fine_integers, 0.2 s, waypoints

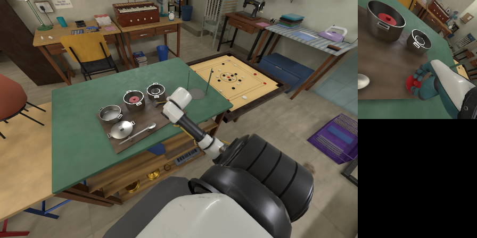R 437 -372 31, 0 0 -100, 89 -46 0, 23, tips 15 28 124, 24 66 125, 6 66 125, -10 40 66, -21 39 60. Base. Camera 68 -57 586, 43 -44 -79, -69 -73 3
43690,-37196,3057,-26845,-16271,-34,2255,1524,2831,12410,2359,6578,12519,600,6594,12495,-982,4021,6648,-2134,3888,6000,0,0,0

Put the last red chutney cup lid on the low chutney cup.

43678,-37193,3041,-26856,-16279,-61,1183,1530,3387,12416,2363,5893,12526,599,6007,12503,-984,4023,6662,-2082,3884,5932,35,10,-1
